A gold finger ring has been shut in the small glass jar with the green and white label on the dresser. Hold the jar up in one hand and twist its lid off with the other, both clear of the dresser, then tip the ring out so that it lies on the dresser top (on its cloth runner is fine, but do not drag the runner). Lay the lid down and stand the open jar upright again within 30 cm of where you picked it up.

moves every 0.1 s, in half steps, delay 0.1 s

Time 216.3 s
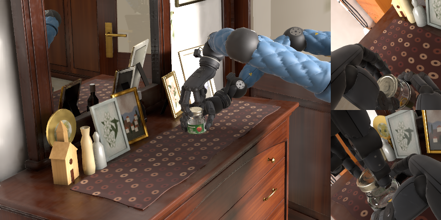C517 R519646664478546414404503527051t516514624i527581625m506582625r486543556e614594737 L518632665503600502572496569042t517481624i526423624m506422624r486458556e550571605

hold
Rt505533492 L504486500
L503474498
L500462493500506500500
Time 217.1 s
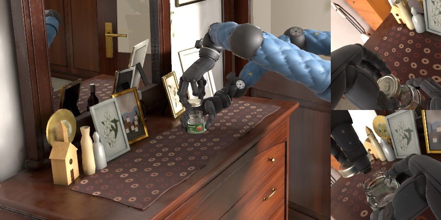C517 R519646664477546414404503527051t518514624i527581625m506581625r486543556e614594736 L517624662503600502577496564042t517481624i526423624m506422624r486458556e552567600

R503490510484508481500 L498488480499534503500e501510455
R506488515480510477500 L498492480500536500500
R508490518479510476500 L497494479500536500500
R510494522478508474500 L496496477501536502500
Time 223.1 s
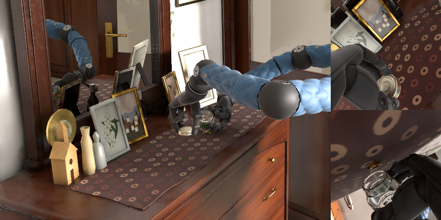C517 R528658716420489441546552429051t517514624i527581625m506582625r486543556e626616761 L510640640501600500569500428042t517481624i526423625m506422624r486458556e563594553

R503496501502500503500 L499502510
R503492501505498509500 L496510521
R503488501511494514500 L491526536
R502484503517492520500 L486542543e473472544
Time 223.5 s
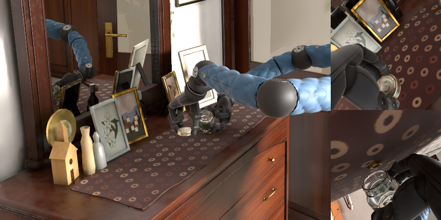C517 R528658716421488440545555430051t517514624i527581625m506582625r486543556e626616761 L510641642501600500569500428042t517481624i526423625m506422624r486458556e562593555

R501480502521492524500 L487558540e472476547
R501478502522490526500 L491562531e474484546
R503478501523490528500 L497562518e479494536
R503480501523490528500 L499550510e483496531
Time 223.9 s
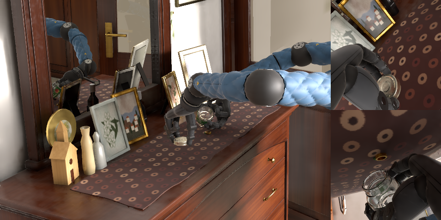C517 R528654716428484433538572442051t517514624i527581625m506582625r486543556e626612761 L506653650501600500569499428042t517481624i526423625m506422624r486458556e556588564

R503480501523490528500 L501540506e488494523
R501480497522490529500 L502530503e491496519
R501486495522490529500 L503526501e491500517
R501490490522490526500 L504522500e491500517
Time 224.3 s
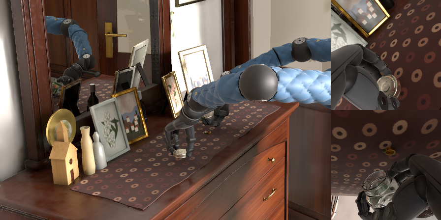C517 R528651716437482425525588459051t517514624i527581625m506582625r486543556e626608762 L506663652501600500569500428042t517481624i526423625m506422624r486458556e554587568

R500492488522492526500 L503516501e493494516
R500496484523490528500 L503512501e493496516
R500498484523490528500 L503508501e494500513
R498498480523490528500 L503504501t503475494i499513498m500512497
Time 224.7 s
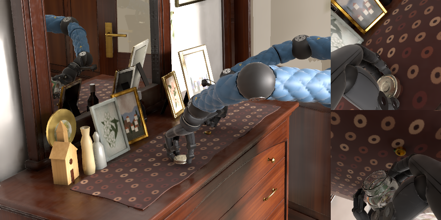C517 R527650713446484417508597477051t517514624i527581625m506582625r486543556e626606762 L506668652501600500569500428042t517481624i526423625m506422624r486458556e553587570

R498496478522490529500 Lt501491499i500504500m500504499
R499496475521490527500e491494489 L504498500t500501500i500499500m500499500
R500496477522492526500 Lt500501500i500499500
R499496475523492528500 Lt500501500i500498500m500498500
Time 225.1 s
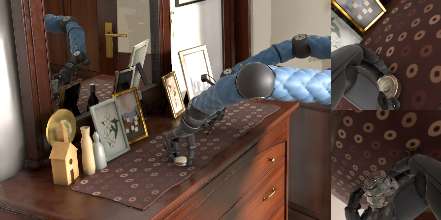C517 R526650708456488411488599493051t517514624i527581625m506582625r486543556e625605761 L506669652500600500569500428044t516483624i526423625m506422625r486458556e553587570

R498498473523490528500 Lt500501500i500498500m500498500
R497500472523490528500 Lt500506500i501494500m500494500r500501502
R499500470522490529500 Lt500508500i501493500m500493500r500501505
R499502470521490527500 L503494501t500504500i500497500m500497500r500501505
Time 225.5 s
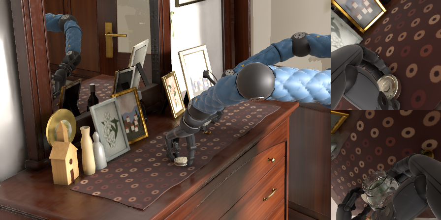C517 R525651702464497407467594509051t517514624i527581625m506582625r486543556e624603760 L506669652501600500569500428050t516485624i527419625m506418625r486458556e553587570

R499504470522492526500 L503486501t500506500i501494500m500494500r500501505
R499504470523492528500 L504474500t500508500i501492500m500492500r500501505
R500504472523490528500 L504456495i501494500m500493500r500501505
R500506472523490528500 L506440490m500498500
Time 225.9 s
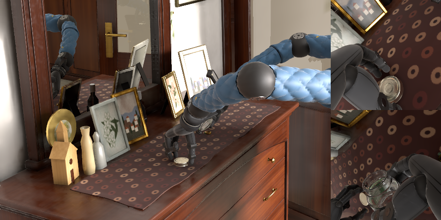C517 R525653695471506405447582522051t517514624i527581625m506582625r486543556e623603758 L506667652501600500569500428066t516493624i527411625m506410625r487459563e554586570

R500508472522490529500 L506428483
R499508475521490527500 L508424474
R500506477522492526500 L508426467
R500504477523492528500 L508430463
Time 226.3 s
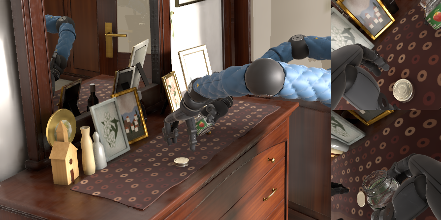C517 R524655689476517404429564529051t517514624i527581625m506582625r486543556e621605755 L506652648500600500569500428073t516498624i528409625m506408625r487460566e558583563

R499502479522490529500 L509438460
R501502483522490526500 L509446460
R501502486523490528500 L508462470
R502502487523490528500 L505476481
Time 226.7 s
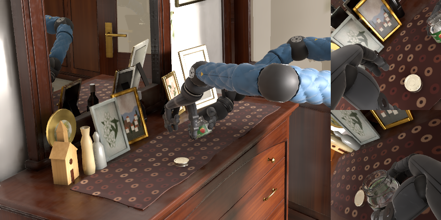C517 R523657685478529407416542533051t517514624i527581625m506582625r486543556e620605753 L507639639500600500569500428073t516498624i528409625m506408625r487460566e564585555

R504512491521490527500 L505488492
R503516494522490529500 L503494498498500501500
R503522498522492529500
R505526497520492526500
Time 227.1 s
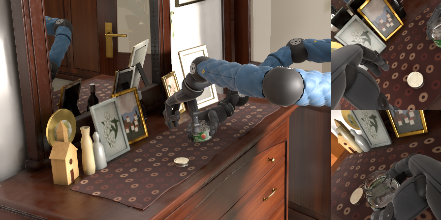C517 R523660682478541411407517531051t517514624i527581625m506582625r486543556e619608752 L508637637500600500569500428073t516498624i528409625m506408625r487460566e566586553

R506524499514494515500
R504518500
R504510500
R504504500
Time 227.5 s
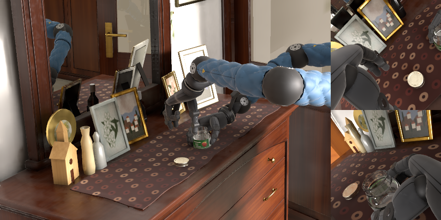C517 R523666682476547415404502528051t517514624i527581625m506582625r486543556e619613751 L508637636500600500569500427073t516498624i528409625m506408625r487460566e566585553

R503498501
hold
hold
Rt502517498i500492499m500491499
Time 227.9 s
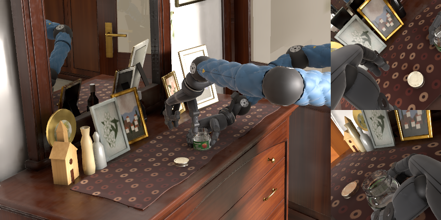C517 R523667682476547415404503529051t517514624i527581625m506582625r486543556e619614751 L508637637500600500569500427073t516498624i528409625m506408625r487460566e566585553

Rt499500500i500499500m500499500
Rt500499500i500501500m500501500
Rt500499500i500502500m500502500
R504498500t500499500i500502500m500502500
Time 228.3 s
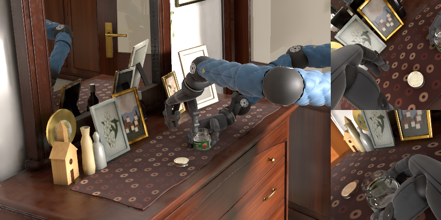C517 R523667682476547415404503529054t517512624i527581625m506582625r486543556e619614751 L508637637500600500569500427073t516498624i528409625m506408625r487460566e566585553

Rt500498500i500503500m500503500
Rt500491500i501508500m500508500r500499504
Rt500488500i501511500m500511500r500497507
Rt500491500i501508500m500507500r500498510
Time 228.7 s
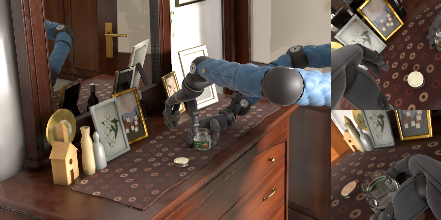C517 R523667682476547415404503529062t516508624i527586625m506587625r486543557e619614751 L508637637500600500569500428073t516498624i528409625m506408625r487460566e566585553

Rt500496500i500503500r500499509
R505494504r500500509
R507488512r500501506
R510474529r500501504
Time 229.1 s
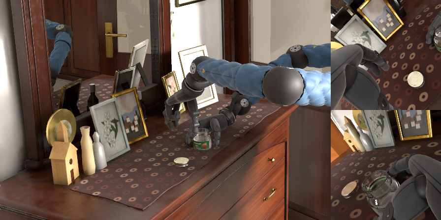C517 R523667682476547415404503529078t516499624i528593625m506594625r487540568e619613752 L508637636500600500569500428073t516498624i528409625m506408625r487460566e566585553

R515456545r500500499
R520442553r500500496
R521432555
R519428552r500500497
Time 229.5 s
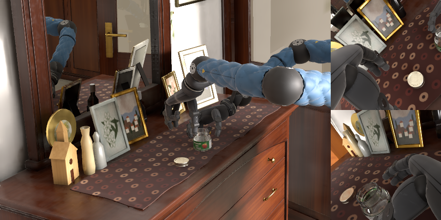C517 R526659691476547415404503529078t516499624i528593625m506594625r487540570e624608759 L508637637500600500569500427073t516498624i528409625m506408625r487460566e566585553

R515430545
R512440532
R509458520
R506476510
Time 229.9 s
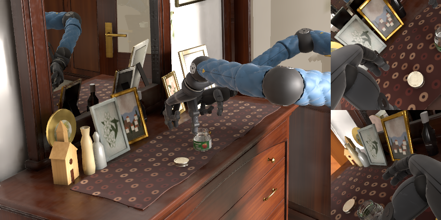C517 R528645701476547415404503529078t516499624i528593625m506594625r487540567e630600767 L508637637500600500569500428073t516498624i528409625m506408625r487460566e566585553

hold
R503496501
hold
hold
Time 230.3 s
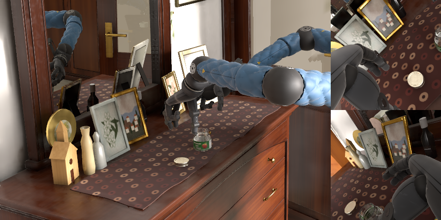C517 R529642703476547415404503529078t516499624i528593625m506594625r487540567e631599768 L508637637500600500569500428073t516498624i528409625m506408625r487460566e566585553

hold
hold
hold
hold
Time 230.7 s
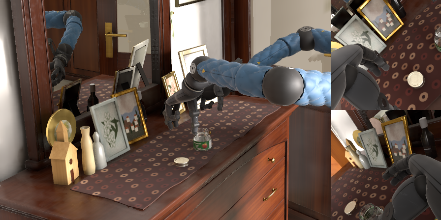C517 R529642703476547415404503529078t516499624i528593625m506594625r487540567e631599768 L508637637500600500569500427073t516498624i528409625m506408625r487460566e566585553

hold
hold
hold
hold
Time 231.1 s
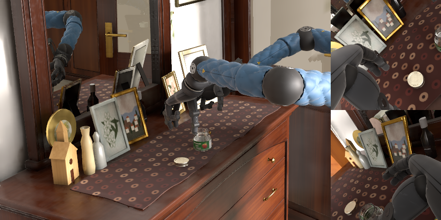C517 R529643703476547415404503529078t516499624i528593625m506594625r487540567e631599768 L508637637500600500569500427073t516498624i528409625m506408625r487460566e566585553

hold
hold
hold
hold
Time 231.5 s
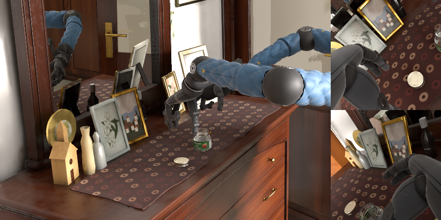C517 R529643703476547415404503529078t516499624i528593625m506594625r487540567e631599768 L508637637500600500569500427073t516498624i528409625m506408625r487460566e566585553

done
